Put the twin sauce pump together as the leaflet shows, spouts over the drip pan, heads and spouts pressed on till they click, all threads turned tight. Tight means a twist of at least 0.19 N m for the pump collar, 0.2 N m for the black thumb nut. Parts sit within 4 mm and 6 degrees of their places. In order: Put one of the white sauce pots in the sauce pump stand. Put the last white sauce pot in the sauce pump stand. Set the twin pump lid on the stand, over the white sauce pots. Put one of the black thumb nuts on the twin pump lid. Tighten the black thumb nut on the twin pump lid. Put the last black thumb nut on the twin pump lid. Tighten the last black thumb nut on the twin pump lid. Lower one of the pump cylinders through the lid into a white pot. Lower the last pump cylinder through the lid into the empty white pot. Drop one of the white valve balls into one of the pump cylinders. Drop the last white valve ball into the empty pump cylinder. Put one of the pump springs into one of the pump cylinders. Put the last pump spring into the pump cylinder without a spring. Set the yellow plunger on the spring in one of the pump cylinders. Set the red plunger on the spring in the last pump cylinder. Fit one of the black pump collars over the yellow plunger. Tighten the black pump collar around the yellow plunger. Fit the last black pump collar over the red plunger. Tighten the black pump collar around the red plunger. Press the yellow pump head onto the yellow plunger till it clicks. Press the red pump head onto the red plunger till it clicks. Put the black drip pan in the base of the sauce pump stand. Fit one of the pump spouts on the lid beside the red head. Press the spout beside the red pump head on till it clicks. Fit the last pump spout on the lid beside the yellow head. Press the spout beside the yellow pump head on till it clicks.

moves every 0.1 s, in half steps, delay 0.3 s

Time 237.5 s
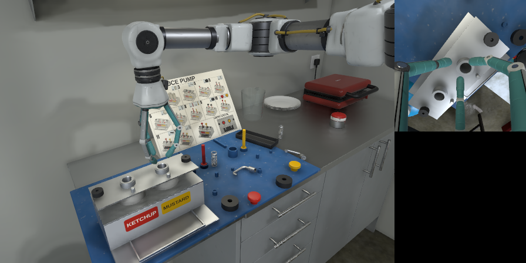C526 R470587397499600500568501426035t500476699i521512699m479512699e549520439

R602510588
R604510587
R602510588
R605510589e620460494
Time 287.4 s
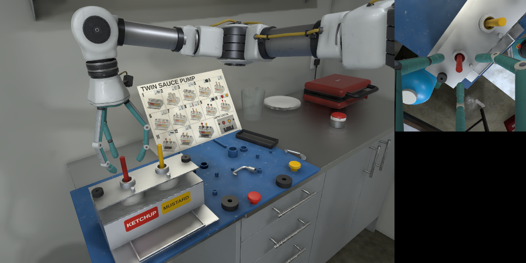C526 R450578378500600500567500426065t500460700i533519699m467519699e525522423

R504470498
R501464497
R501466497
R503476496
hold
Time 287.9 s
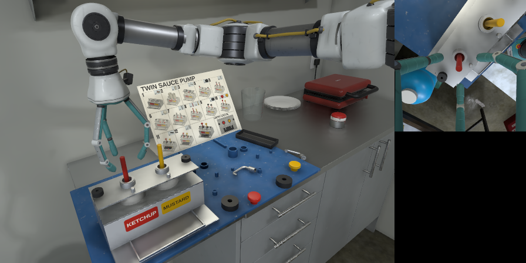C526 R450576378500600500567500426067t500459700i534520699m466520699e525522423

hold
hold
R521496503500492500500
R546494511500480500500
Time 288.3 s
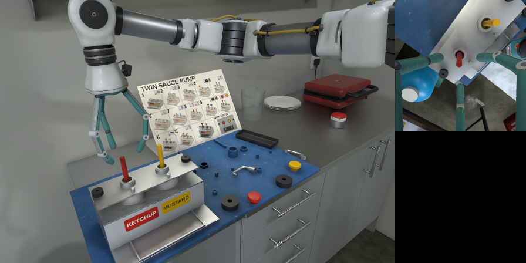C526 R450572378500600500567500426067t500459700i534520699m466520699e524520423

R578490522500466500500
R602488530500458500500
R618488535500452500500
R623492537500452500500
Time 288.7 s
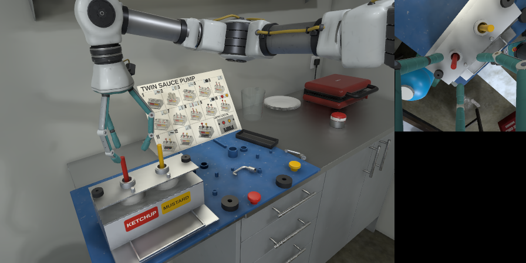C526 R455572380500600500573500432067t500459700i534520699m466520699e526520425

R625506536499456498500
R622524533499458498500
R619544532499458498500
R616554531499456498500
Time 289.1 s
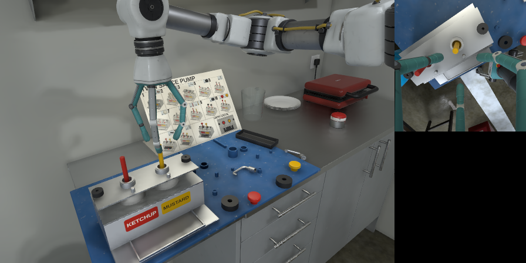C526 R475570386499600500590501456067t500459700i534520699m466520699e543519436

R614560531501454497500
R614560531499454498500
R612562531499452498500
R612560531499452498500e626450502
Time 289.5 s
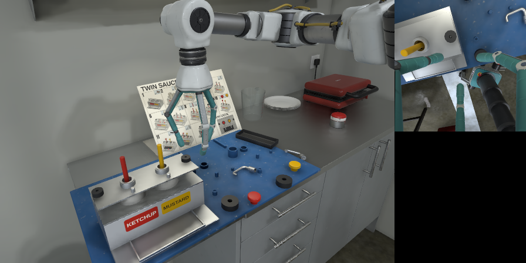C526 R497579393499600500598501482067t500459700i535520699m466520699e566516445

R614562531499452498500e624450494
R612562531500454500500
R612562531500454500500
R614560531500454500500
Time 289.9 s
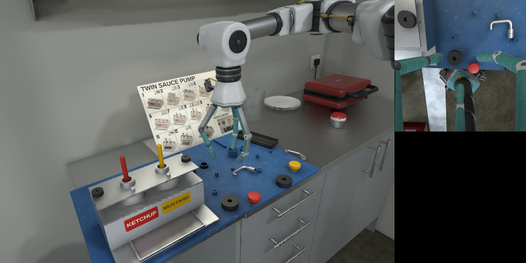C526 R518591399500600500599500513067t500459700i535520699m466520699e588507447

R612560531500452500500
R612560531500452500500e589448463
R604558529499456498500e571456467
R591554526499462498500e555464472
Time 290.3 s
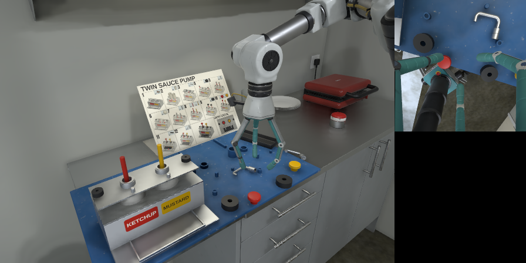C526 R538603405500600500591500541067t500459700i535520699m466520699e609498444

R567546518500474500500
R544536512500484500500
R521522503
hold
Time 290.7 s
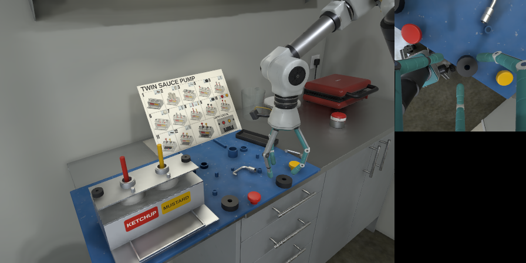C526 R557614410500600500577500564067t500459700i535520699m465520699e622489437

hold
hold
hold
R499498498
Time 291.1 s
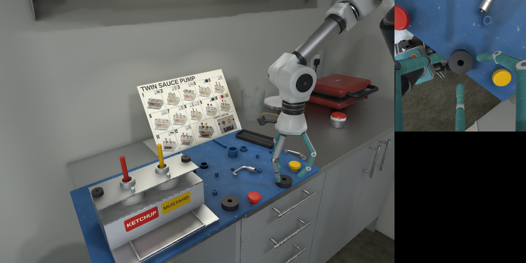C526 R561618412500600500574500567067t500459700i535520699m466520699e624487436

R499502498
R499508498
R499518498
R499526498
R499526498
R499520498
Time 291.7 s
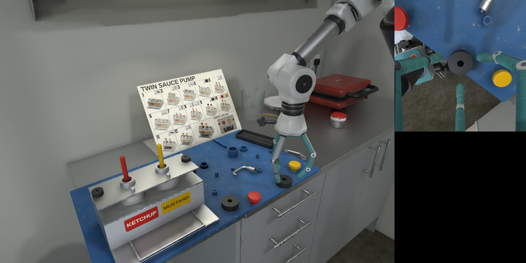C526 R561619412500600500574500567067t500459700i535520699m466520699e623488437

R501512497
hold
hold
hold
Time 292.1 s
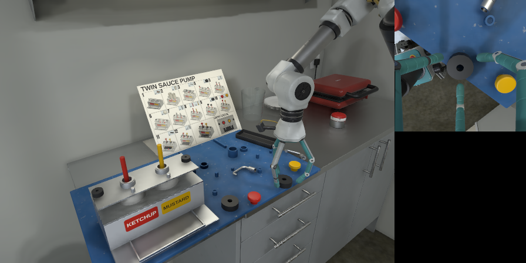C526 R560623412500600500574500567067t500459700i535520699m466520699e620490439

hold
hold
R496498497
R496500497
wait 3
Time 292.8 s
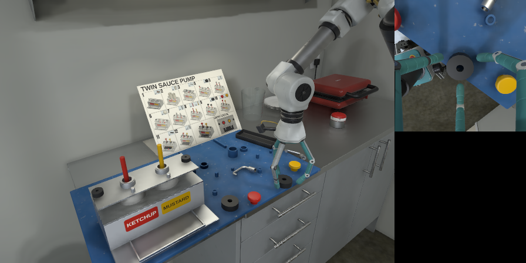C526 R561624412500600500574500567067t500459700i535520699m465520699e620490439

Rt500503500i498499500m502499500
Rt500505500i496498500m504497500
Rt500506500i496498500
Rt500506500i496498500m504498500
Rt500506500i496498500m504498500
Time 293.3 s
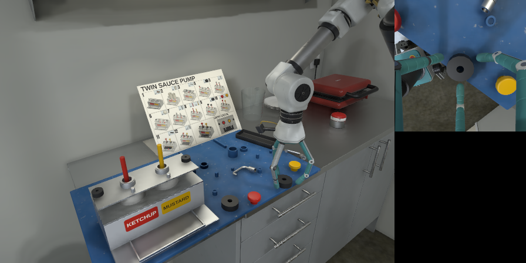C526 R560624412500600500574500567065t500461700i534519699m466520699e619491439

Rt500506500i496498500m504498500
Rt500506500i496498500m504498500
Rt500506500i496498500m504498500
Rt500502500i499499500m501499500
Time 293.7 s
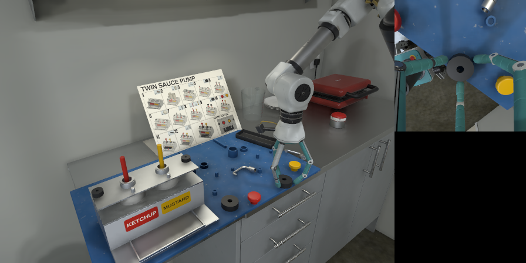C526 R560624412500600500574500567051t500469700i528516699m472516699e619491439

Rt500507498i491494498m509494498
Rt500514496i483490495m517490495
Rt500518494i478487493m522487493
R498494496t500516495
R488480495500496500500
